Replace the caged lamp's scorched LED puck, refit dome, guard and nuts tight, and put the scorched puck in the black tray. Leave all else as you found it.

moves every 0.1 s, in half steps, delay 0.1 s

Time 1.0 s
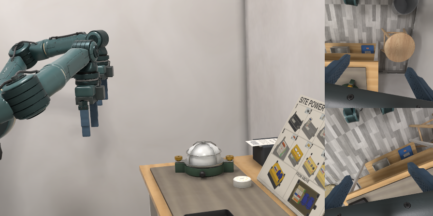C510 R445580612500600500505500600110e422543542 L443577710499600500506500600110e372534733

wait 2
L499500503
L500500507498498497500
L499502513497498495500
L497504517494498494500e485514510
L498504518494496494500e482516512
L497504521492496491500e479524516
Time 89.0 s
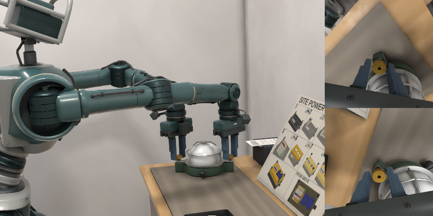C510 R549623678500600500445500417031e493560627 L505624683500600500555500584031e458555740

R500498500500378500500 L503500501500378500500
R500500500500378500500 L502500499500378500500e501488494
R500500500502378499500 L500500500497378499500
R500500500502394499483 L500500500497394499484
R501500502500478500500 L500500500500478500500
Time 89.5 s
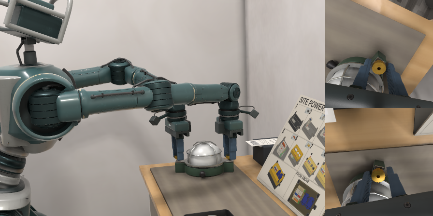C510 R548623678500600501557501418027e493560627 L506624683500600500443500582027e458553739

R502500499498568501500 L500500500500568500500e500500500
R502500499499614498500 L500500500500614500500
R502500499499622498500 L500500500502622499500
R500500500500620500500 L500500500502620499500e502504499
R500500500500620500500 L500500500503620501500
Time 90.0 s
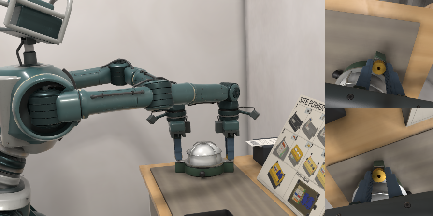C510 R548623678500600500484500401024e493560627 L506624683500600499516501599024e458555740

R501500502500622500500 L499500498503622501500
R501500502500608500510 L499500498502608499510
R501500502500522500506 L500500500502522499507e498496501
R500500500498432501500 L500500500500432500500
R497500499498388501500 L500500500500388500500
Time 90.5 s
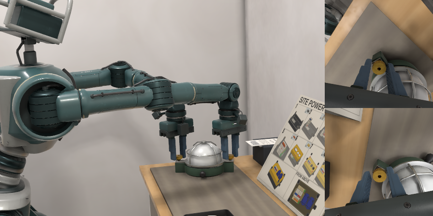C510 R549623678500600500428500430030e493560627 L506624683500600500571500570031e458555740

R500500500500378500500 L500500500498378501500e501490497
R502500499502378499500 L500500500498378501500
R500500500500380500500 L500500500499380498500
R500500500500378500500 L500500500500380500500e501494497
R501500502500394500484 L500500500498394501484
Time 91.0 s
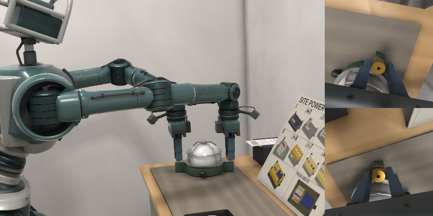C510 R548623678500600500542500409030e493560627 L506624683500600500459500591031e458554739

R500500500500478500500 L500500500500478500500
R498502501500568500500 L500500500500568500500e500500500
R499502498500612500500 L498500501502612499500
R500502500500622500500 L500500500502622499500
R500502500500622500500 L500500500503622501500e502510499
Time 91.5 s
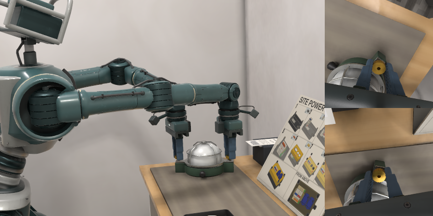C510 R548623678500600500506500400025e493560627 L506624683501600500494500600024e458555740

R500502500500622500500 L500500500503620501500
R498502501500622500500 L500500500503622501500e498500501
R499502503500604500510 L500500500502606499510
R499502503500522500506 L499500498502522499507
R501500502500432500500 L500500500500432500500e502498496
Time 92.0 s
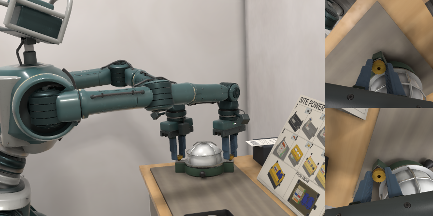C510 R548623678500600500420500441032e493560627 L506624683500600500581500559034e458556740

R500498500500386500500 L500500500498388501500
R500500500500380500500 L500500500498380501500e501490497
R500500500500380500500 L500500500500378500500
R500500500500378500500 L500500500500378500500
R500500500500378500500 L500500500498378501500e498494501
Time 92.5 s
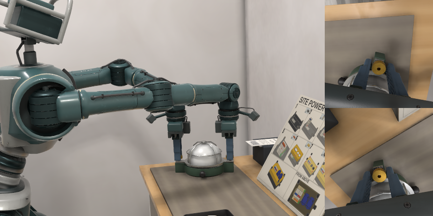C510 R548623678500600500509500400031e493561627 L506624683500600500491500600031e458554739

R500500500500396500484 L500500500497396499484
R500500500500478500500 L500500500500478500500
R502500499500568500500 L500500500502568499500e500500500
R502500499500612500500 L500500500502612499500
R500500500500622500500 L500500500502622499500
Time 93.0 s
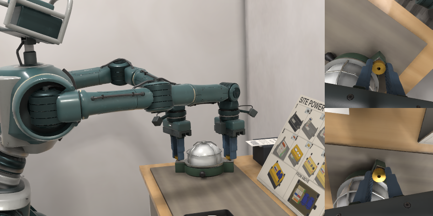C510 R548623678500600500528500404025e493561627 L506624683500600500472500596025e458554739

R500500500500622500500 L500500500503622501500e500506500
R500500500500622500500e499492503 L500500500503622501500e501500497
R500500500500622500500 L500500500503622501500
R501500502500606500510 L500500500502606499510
R501500502500522500506 L499500498502522499506
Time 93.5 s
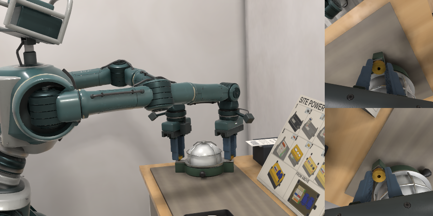C510 R548623678500600500426500432025e493559627 L506624683500600499574501568025e458556740

R498502501500432500500 L500500500500432500500e501490497
R499502498500386500500 L500500500500386500500
R500500500500386500500 L500500500500386500500
R500500500500428500500 L500502500500428500500
R500500500500472500500
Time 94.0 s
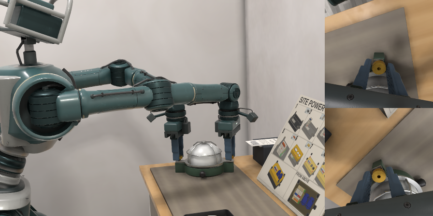C510 R548623678500600500483500401031e493560627 L505624683500600500517500599031e458555739

L500500500500496500500
hold
hold
R500500500500452500500 L500500500498450501500e498494501
R500500500500402500500 L500498500498400501500
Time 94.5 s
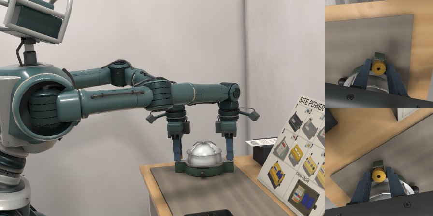C510 R548623678500600500489500401031e493560627 L505624683500600500511500599031e458555739

R500500500500382500500 L500498500500382500500e499488498
R501500502500396500484 L500500500500396500484
R501500502500478500500 L500500500500478500500
R500500500500568500500 L500502500500568500500e498502504
R501500497500612500500 L500502500500614500500
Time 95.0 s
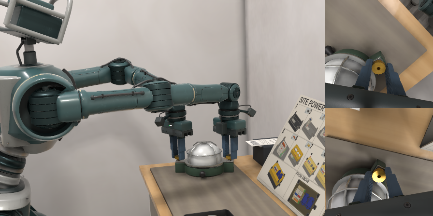C510 R548623678500600500548500412025e493560628 L506624683500600500452500588025e458554739

R500500500500620500500 L500502500500622500500
R500500500500622500500 L500502500502620499500e499508503
R500500500500622500500 L500502500502622499500
R500500500500622500500 L500502500502622499500
R501500502500604500510 L499500498502604499510e500502500
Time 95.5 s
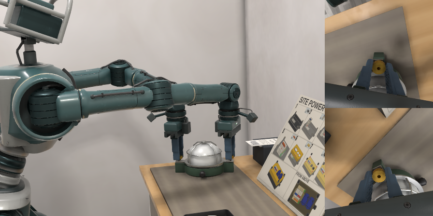C510 R548623677500600500434500425024e493560627 L506624683500600499566500575025e458556740

R501500502500524500506 L499500498502524499506
R498500501500432500500 L500500500500432500500
R498500501500388500500 L501502502500388500500e501494497
R500500500500378500500 L501500502500378500500
R500500500500378500500 L502498499498378501500e499488498
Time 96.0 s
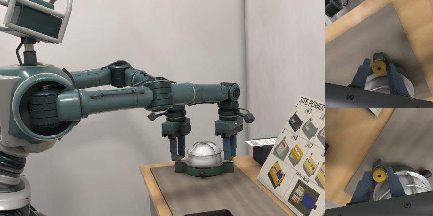C510 R548623678500600500464500407030e493560627 L506624683500600500536500593035e458555739

R500500500499378498500 L500500500498378501500
R500500500499378498500 L500500500500378500500
R502500499500396500484 L499500498500396500484e499492498
R500500500501478502500 L499500498499478498500
R500500500500566500500 L500500500500568500500
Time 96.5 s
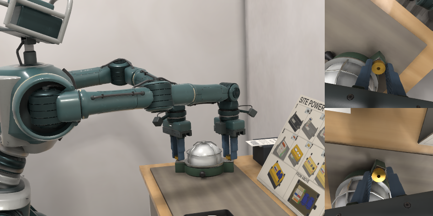C510 R548623678500600500554500416025e493561627 L506624683500600500446500584024e458553739

R500500500500612500500 L500500500500612500500e499506503
R500500500500622500500 L500500500500620500500
R500500500500622500500 L500500500502622499500
R500500500500620500500 L500500500502622499500e502504499
R500500500500620500500 L500500500502620499500
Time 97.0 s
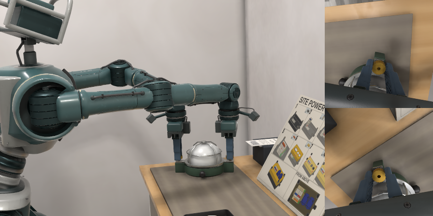C510 R548623678500600500462500407024e493560627 L506624683500600500538500593024e458556740

R501500502500606500510 L499500498502606499510
R501500502500524500507 L499500498502524499507
R498500501500432500500 L500500500500432500500e501492497
R500500500500388500500e501498502 L501500502500386500500
R502500499500380500500 L501500502500378500500
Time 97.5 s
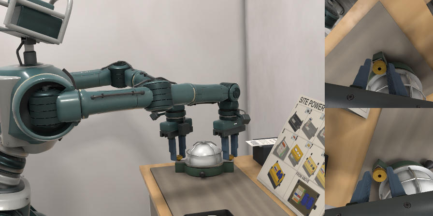C510 R548623678500600500454500411031e493560627 L505624683500600500545500589031e458555740

R500500500500378500500 L502500499498378501500
R500502500500378500500 L500502500498380501500e501496497
R500500500500378500500 L500500500498378501500
R500500500500396500484 L500498500500396500484
R500500500500478500500 L500498500500478500500e498496501
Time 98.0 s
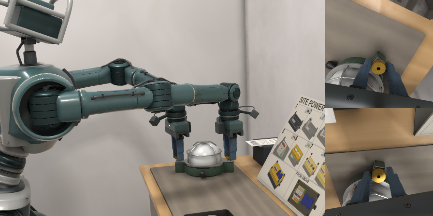C510 R548623678500600500550500413031e493561627 L506624683500600500450500586031e458554739

R500502500500568500500 L500500500500568500500
R501502497500612500500 L500500500500612500500
R500502500500620500500 L500500500502620499500e502504499
R500502500500622500500 L500500500502620499500
R500502500500622500500 L500500500502622499500
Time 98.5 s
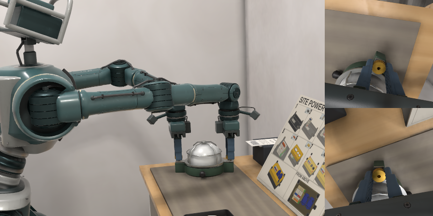C510 R548623678500600500483500401024e493560627 L506624683500600500516500599024e458555740

R500502500500622500500 L500500500502622499500e502504499
R501502502500604500510 L499500498502604499510
R501502502500522500507 L499500498502524499507
R499500503500432500500 L500500500500434500500e501492497
R498498501500388500500 L501500502500388500500
